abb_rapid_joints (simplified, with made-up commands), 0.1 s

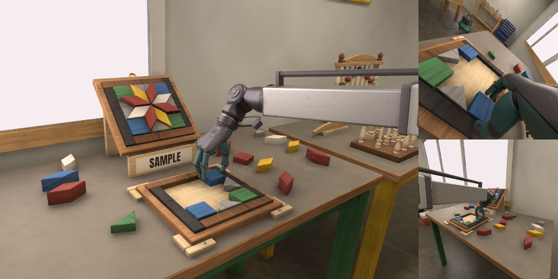R joints -20 81 304 37 -79 -89, 739 368 883, 0 -2 -100, -22 98 -2, 57, tips 15 10 122, 24 82 123, 7 82 123, -8 28 65, -17 31 57. Torso joints 703. Base. Camera -7 728 1281, 85 -39 -34, -40 -91 5
MoveAbsJ [-20.0,81.4,304.0,36.6,-78.8,-88.9], v10, fine, tool0;
g_MoveTo 57.0;
Set_thumb [15.5,10.0,122.2];
Set_index [23.7,82.1,123.1];
Set_middle [6.6,82.0,123.0];
Set_ring [-7.6,28.5,64.9];
Set_little [-17.0,31.2,57.0];
Set_torso [703.0];
Set_base [0.0,0.0,0.0];

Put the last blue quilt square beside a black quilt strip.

MoveAbsJ [-19.7,82.4,302.3,36.8,-79.4,-87.5], v80, fine, tool0;
g_MoveTo 72.0;
Set_thumb [14.8,3.3,122.1];
Set_index [23.7,90.0,123.1];
Set_middle [6.6,90.2,123.0];
Set_ring [-8.6,29.5,70.8];
Set_little [-17.0,31.2,63.7];
Set_base [-0.1,0.1,0.0];
